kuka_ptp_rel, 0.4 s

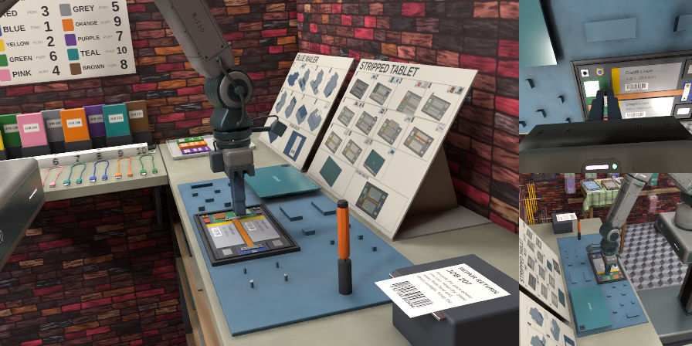R joints -20 47 -1 108 2 26 14, 520 161 32, 0 0 -100, 6 -100 0, 6. Torso joints 571. Base. Camera 406 -747 359, 17 95 -28, 98 -19 -8

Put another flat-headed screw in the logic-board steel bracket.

PTP_REL {A1 0.12, A2 0.27, A3 0.03, A4 0.01, A5 -0.01, A6 -0.29, A7 -0.10}
GRIP(6.6)
